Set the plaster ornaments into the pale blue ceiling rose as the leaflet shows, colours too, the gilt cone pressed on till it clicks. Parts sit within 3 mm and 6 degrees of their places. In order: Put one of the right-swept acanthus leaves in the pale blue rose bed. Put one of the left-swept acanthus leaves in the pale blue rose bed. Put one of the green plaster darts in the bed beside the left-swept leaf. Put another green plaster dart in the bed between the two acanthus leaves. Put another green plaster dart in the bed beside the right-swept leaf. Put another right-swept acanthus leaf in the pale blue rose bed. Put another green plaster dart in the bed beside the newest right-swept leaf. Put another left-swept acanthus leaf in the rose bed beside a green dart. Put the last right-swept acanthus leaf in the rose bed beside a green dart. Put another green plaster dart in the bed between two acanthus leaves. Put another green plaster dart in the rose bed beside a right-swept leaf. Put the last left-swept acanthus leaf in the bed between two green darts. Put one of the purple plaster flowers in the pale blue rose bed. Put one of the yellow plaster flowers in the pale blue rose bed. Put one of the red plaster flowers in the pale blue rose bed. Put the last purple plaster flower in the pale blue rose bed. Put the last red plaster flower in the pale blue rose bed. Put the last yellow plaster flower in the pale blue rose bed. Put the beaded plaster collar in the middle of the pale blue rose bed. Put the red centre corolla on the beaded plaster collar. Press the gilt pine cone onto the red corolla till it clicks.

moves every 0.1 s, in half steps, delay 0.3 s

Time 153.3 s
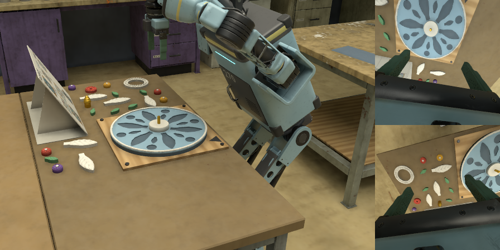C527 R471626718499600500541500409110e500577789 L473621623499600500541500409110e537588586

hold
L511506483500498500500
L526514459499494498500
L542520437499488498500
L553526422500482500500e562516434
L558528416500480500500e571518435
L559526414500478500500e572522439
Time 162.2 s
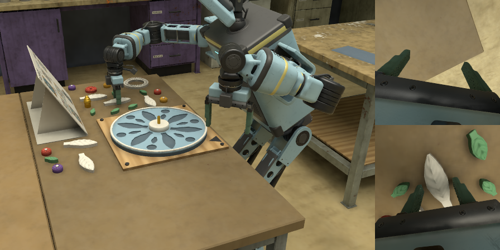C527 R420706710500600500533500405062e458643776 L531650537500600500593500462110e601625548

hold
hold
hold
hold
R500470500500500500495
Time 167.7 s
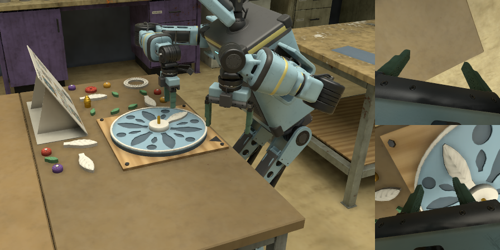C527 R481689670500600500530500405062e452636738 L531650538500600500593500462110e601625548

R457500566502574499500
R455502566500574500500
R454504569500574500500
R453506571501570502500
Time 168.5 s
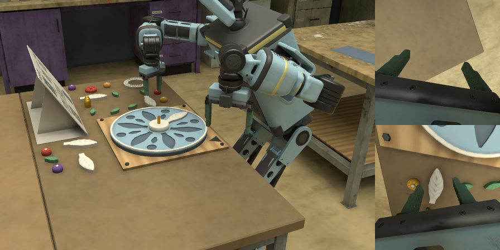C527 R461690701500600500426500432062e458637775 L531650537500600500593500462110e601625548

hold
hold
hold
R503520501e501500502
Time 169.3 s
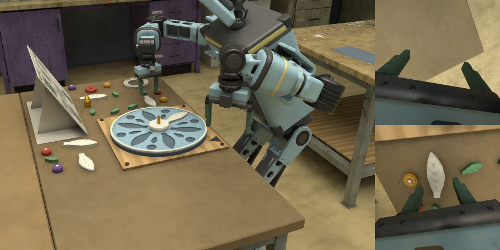C527 R457697708500600500415500448062e462639784 L531650537500600500593500462110e601625548

R502522499
R502514499
R500508500
hold
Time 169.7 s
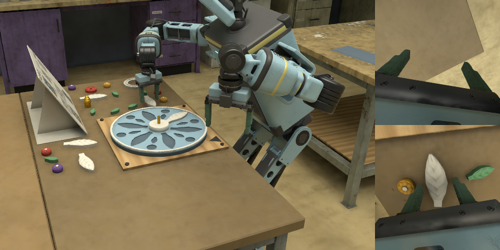C527 R457705708500600500414500448062e462643784 L531650537500600500593500462110e601625548

hold
R500500500500500500479
hold
hold
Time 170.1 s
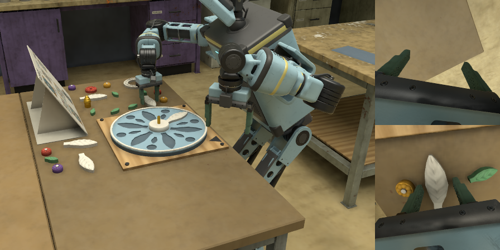C527 R457706708500600500414500448062e462643784 L531650537500600500593500462110e601625548

hold
hold
R500500500500500500495
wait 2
R500472500500496500500
R499444498500488500500
R500438489500464500500
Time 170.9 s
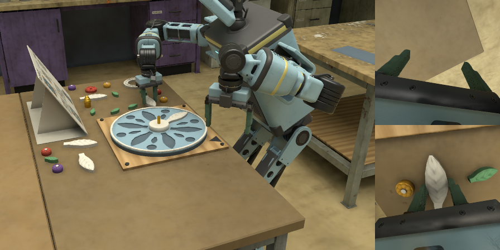C527 R457706708500600500414500448044e462643784 L531650537500600500593500462110e601625548

R504448480500440500500e490472484
R503458472500430500500
R503470465500426500500
R503480461500426500500
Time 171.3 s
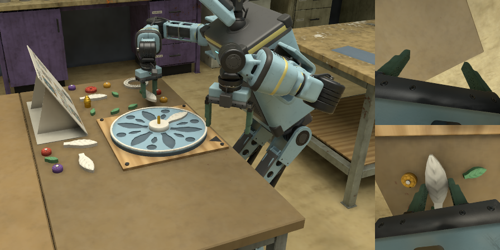C527 R457696707500600500422500437044e461640784 L531650538500600500593500462110e601625548

R504488463500428500500
R504490463500428500500e486494460
R504492463499426498500e488494464
R502494463499426498500e489494463
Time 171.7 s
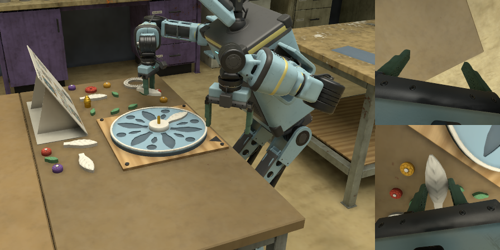C527 R458689700500600500467500406044e458636776 L531650537500600500593500462110e601625548

R502496463500428500500e490494465
R504498463500428500500
R505500465500426500500
R503498465498426501500
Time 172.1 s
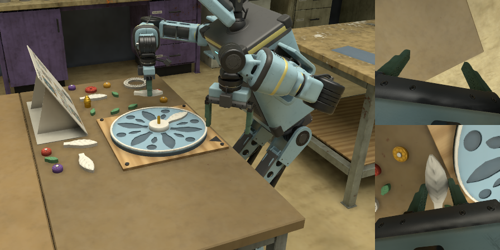C527 R459687691500600500523500403044e455635768 L531650537500600500593500462110e601625548

R503500465500428500500
R504500463500426500500e494498460
R504500463500426500500e496496463
R504500463500426500500e496498465
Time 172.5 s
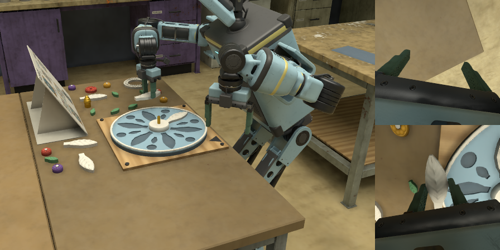C527 R459687683500600500571500429044e453636760 L531650537500600500593500462110e601625548

R503502461500428500500
R503504459500428500500
R504504456498426501500
R503508454498428501500
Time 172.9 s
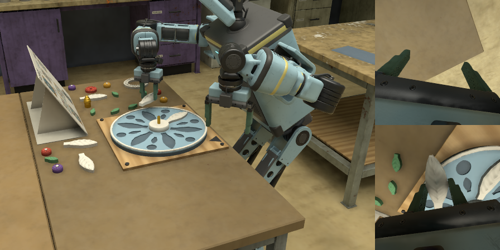C527 R460687674500600500599500485044e452636749 L531650537500600500593500462110e601625548

R504510456500434500500e502502457
R503514467500450500500e503502465
R503516478500466500500e502506480
R500512489500482500500
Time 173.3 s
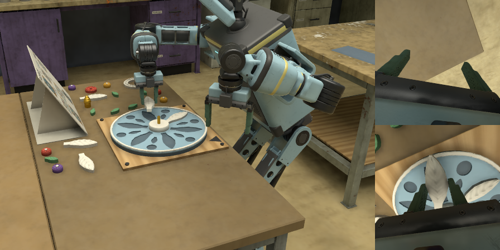C527 R461689665500600500594500533044e452637742 L531650537500600500593500462110e601625548

hold
R500498500
hold
R500500500
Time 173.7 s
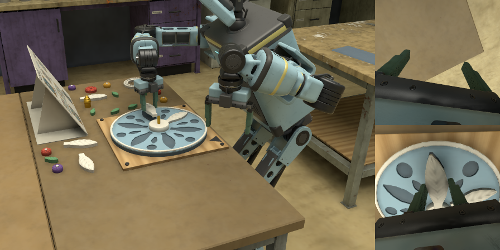C527 R461692660500600500581500559044e452638736 L531650537500600500593500462110e601625548

R501510502
R499522503500498500500
R499526503
R500524500
R500518500
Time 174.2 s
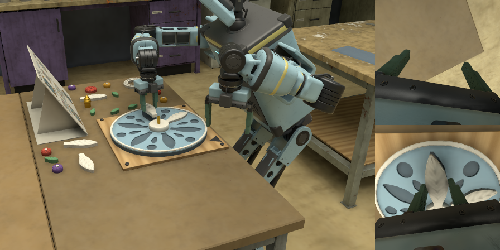C527 R461693660500600500581500558044e452639736 L531650537500600500593500462110e601625548

R500514500
R500510500
R500508500
hold
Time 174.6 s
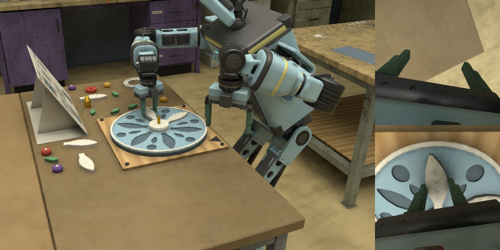C527 R461698660500600500581500559044e452641737 L531650537500600500593500462110e601625548

hold
R500500500500500500510
R500500500499500498508
hold
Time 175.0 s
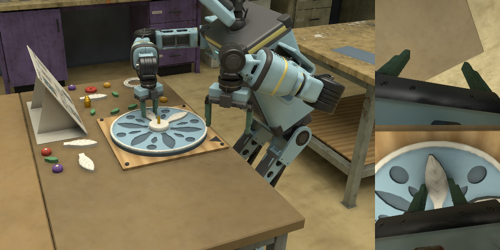C527 R461699660500600500581500559044e452642737 L531650537500600500593500462110e601625548

R500500500500500500500
R500496500
R499474503500504500500
R494454508500510500487
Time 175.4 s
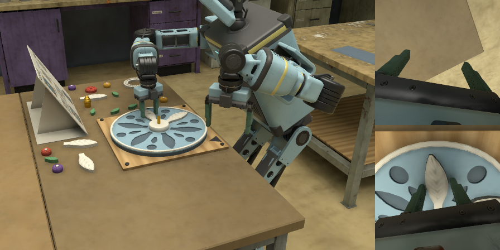C527 R461699660500600500581500559052e452642737 L531650537500600500593500462110e601625548

R479454531500532500500
R462468556500554500500e497478558
R455482566500568500500e499484570
R453492567500574500500e502494567
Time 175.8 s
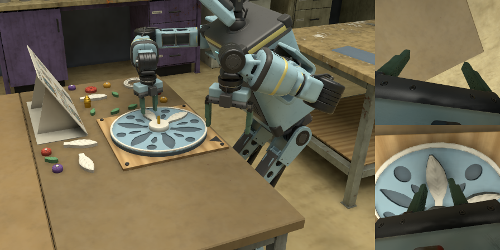C527 R460694661500600500583500556039e452640738 L531650537500600500593500462110e601625548

R455498564502576499500e505498562
R455500564502576499500
R453504567500574500500
R455510566500568500500
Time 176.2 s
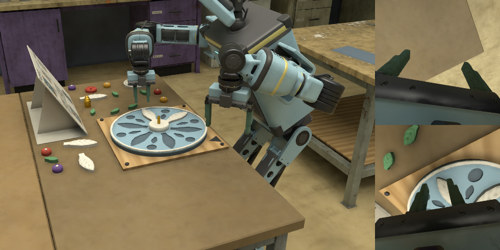C527 R451689675500600499599500510039e452637752 L531650538500600500593500462110e601625548

R463516553500552500500
R476520534501534502500
R489514517
R498504505502504499500
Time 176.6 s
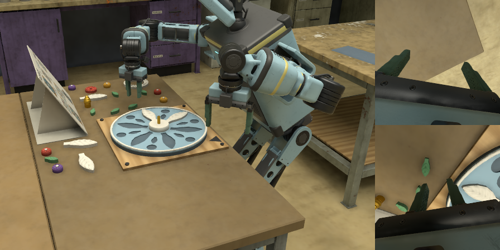C527 R441690689500600500590500456039e454638765 L531650538500600500593500462110e601625548

hold
hold
R501520502500498500500
R502538506e503510508
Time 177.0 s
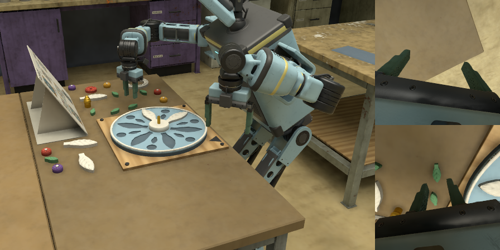C527 R438693694500600500582500442039e456639769 L531650537500600500593500462110e601625548

R502546506500498500500e503512508
R501544504
R501536502500498500500
R500522500
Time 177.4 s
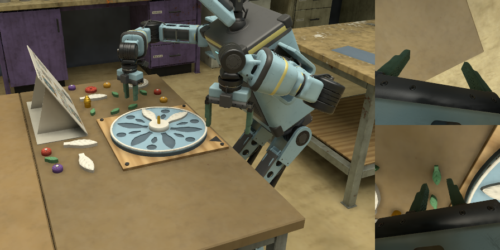C527 R438697695500600501582500443039e456641769 L531650537500600500593500462110e601625548

R500514500
R500508500
hold
hold
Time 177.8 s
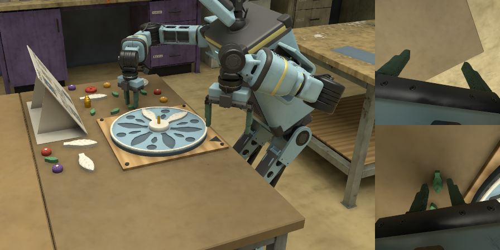C527 R438705695500600500583500444039e456644770 L531650537500600500593500462110e601625548

R500500500500500500479
hold
hold
hold
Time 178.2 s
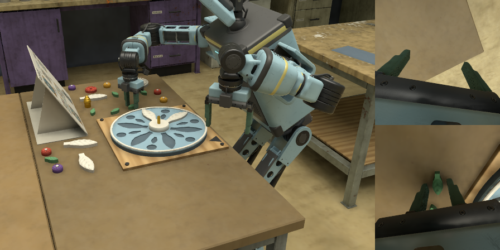C527 R438706695500600500583500444039e456644770 L531650537500600500593500462110e601625548

R500500500500500500495
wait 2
R500470500500502500500
R502440495500508500500
R507428477500528500500
R513434457500548500500e489468462
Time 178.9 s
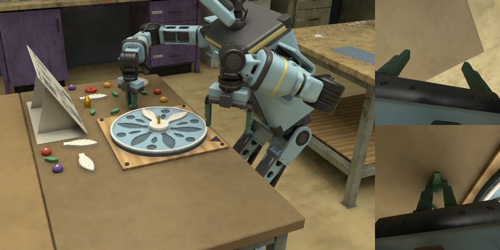C527 R438706695500600500583500444021e456644770 L531650537500600500593500462110e601625548

R518450437500562500500e486472441
R522470424500572500500e486482431
R523484420500574500500e489492426
R524494422500574500500e493492426
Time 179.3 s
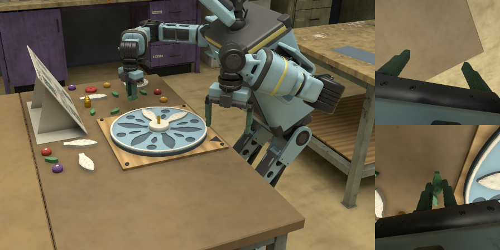C527 R440692690500600500570500428021e455638766 L531650538500600500593500462110e601625548

R523498420500574500500
R524500417501574502500
R524510417501570502500
R523512420498564501500
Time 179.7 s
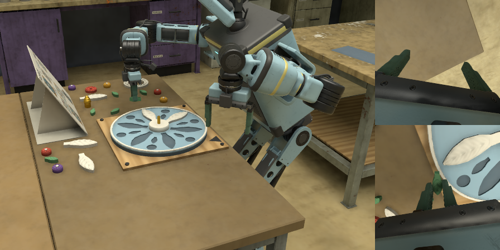C527 R445687673500600500521500402021e452636750 L531650537500600500593500462110e601625548

R519518440498546501500
R512520462498528501500
R505512483
R501504496500504500500
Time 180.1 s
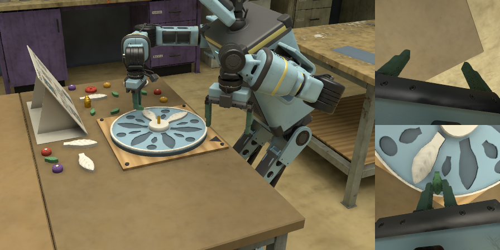C527 R450689655500600501469501405021e453636732 L531650537500600500593500462110e601625548

hold
hold
R501510502
R499522503
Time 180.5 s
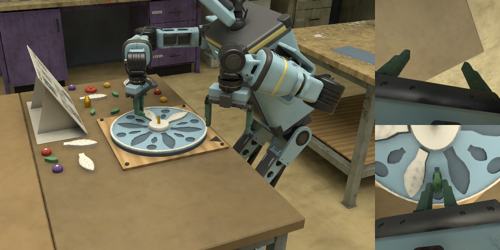C527 R451691650500600500457500410021e454638727 L531650538500600500593500462110e601625548

R498528501
R500526500e500506500
R500520500
R500512500
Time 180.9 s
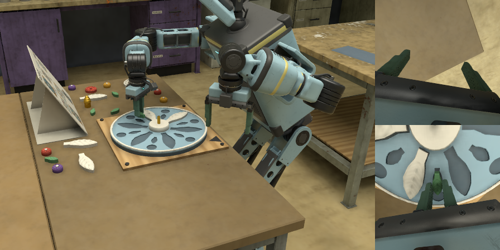C527 R451694650500600500457500410021e454639727 L531650537500600500593500462110e601625548

R500510500
R500508500
hold
R500502500
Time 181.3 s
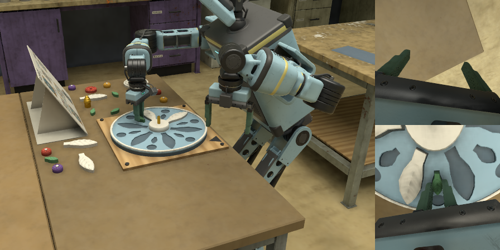C527 R451698650500600500457500410021e454641727 L531650537500600500593500462110e601625548

hold
hold
R500502500500500500510
R500502500500500500508
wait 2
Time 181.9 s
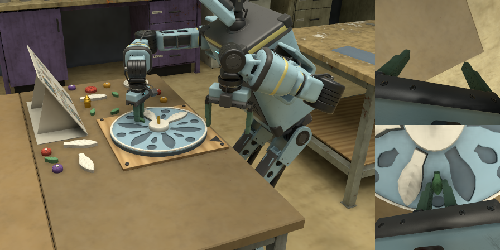C527 R451699650500600500457500410021e454641727 L531650537500600500593500462110e601625548

R498486501
R497462503
R488452521500502500510
R476462553
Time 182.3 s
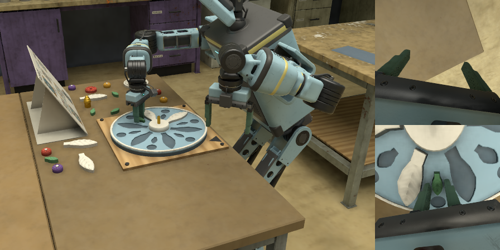C527 R451699650500600500457500410029e454641727 L531650537500600500593500462110e601625548

R463476576500504500500
R456488592500508500500e492490587
R453494597500508500500e497492590
R453496597500508500500e502498592
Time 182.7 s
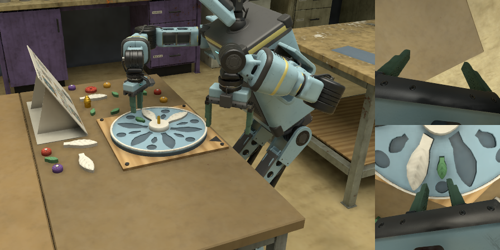C527 R448691658500600500456500410039e453637732 L531650537500600500593500462110e601625548

R451498597500508500500e507502588
R453502597502508499500e512504583
R453500597502510499500e517500579
R453502597502510499500e519502572
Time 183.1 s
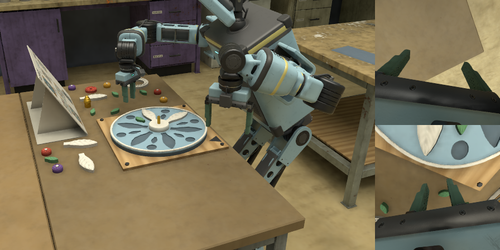C527 R437689679500600499450499413039e452636753 L531650537500600500593500462110e601625548

R453498595500508500500e522498569
R453502597500508500500e526498567
R453504595500508500500
R456510592500506500500
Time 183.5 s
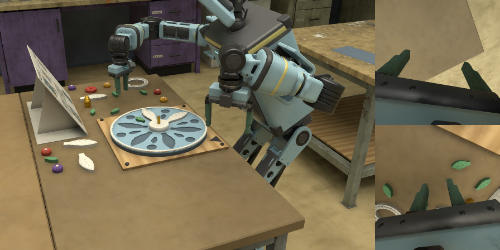C527 R427689701500600500444500417039e456637770 L531650537500600500593500462110e601625548

R461514577500504500500
R473516552500504500500
R486514528
R495508510
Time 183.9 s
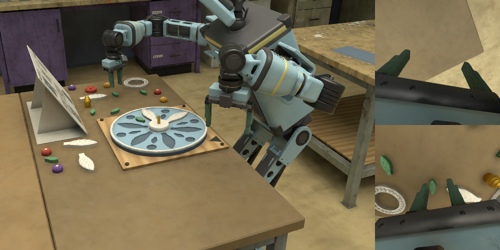C527 R416691724500600499440500420039e462638785 L531650538500600500593500462110e601625548

R498502501
hold
hold
hold
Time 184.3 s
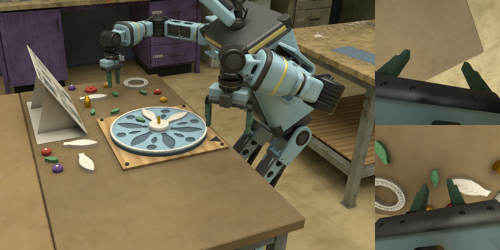C527 R415693728500600500439500421039e463639787 L531650537500600500593500462110e601625548

R504518505500498500500
R505538509
R505546509500498500500
R502544506
R501536504
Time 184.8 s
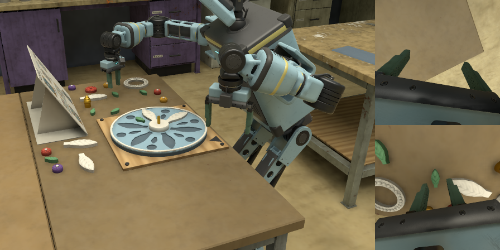C527 R415697728500600500440500420039e464640788 L531650537500600500593500462110e601625548

R500524500
R500514500
R500508500
hold
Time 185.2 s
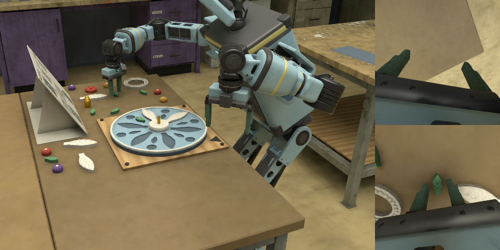C527 R415705729500600500440500420039e464643788 L531650537500600500593500462110e601625548

hold
R500500500500500500479
hold
hold
hold
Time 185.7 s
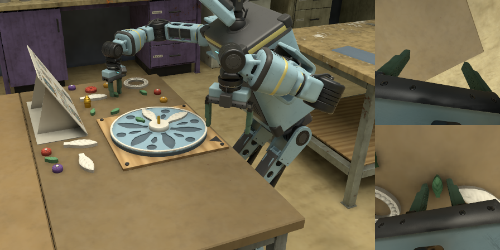C527 R415706729500600500440500420039e464643788 L531650537500600500593500462110e601625548

hold
hold
R500472500500498500496e497482499
R503442497500494500500
R514430485500480500500
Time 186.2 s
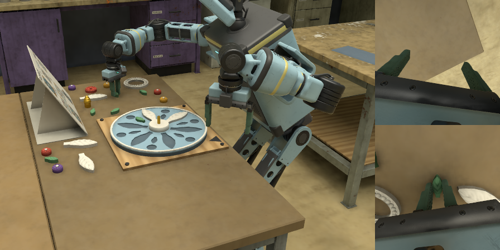C527 R415706729500600500440500420021e464643788 L531650537500600500593500462110e601625548

R527436469500464500500
R546452448500450500500
R558468435500442500500
R564482427502436499500e482488466
